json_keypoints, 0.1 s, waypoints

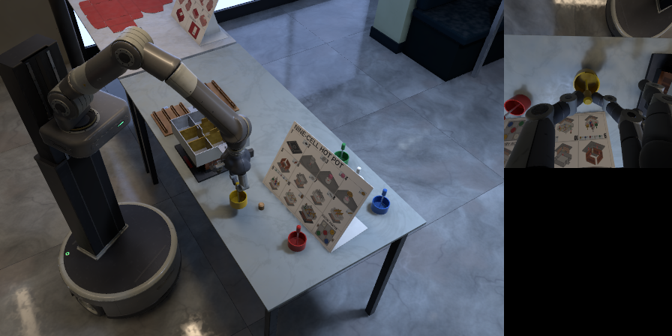R 647 144 961, -2 2 -100, -85 53 3, 11, tips 0 -19 175, 30 96 175, 0 15 178, -30 97 175. Base. Camera 1242 -776 2199, -34 60 -73, 87 50 0
{"arm": {"points": [649.6, 141.7, 1081.0, 660.0, 136.2, 960.6, 634.1, 152.3, 961.5], "thumb": [0.0, -18.7, 175.2], "index": [30.3, 95.9, 175.3], "middle": [0.0, 15.2, 177.6], "ring": [-30.3, 97.2, 175.2]}, "base": [0.0, 0.0, 0.000]}

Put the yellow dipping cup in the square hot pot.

{"arm": {"points": [644.8, 231.2, 1141.0, 650.3, 228.3, 1020.8, 633.4, 238.8, 1021.4], "thumb": [0.0, -11.2, 171.6], "index": [30.3, 94.7, 176.0], "middle": [0.0, 2.6, 172.1], "ring": [-30.3, 94.8, 176.0]}}
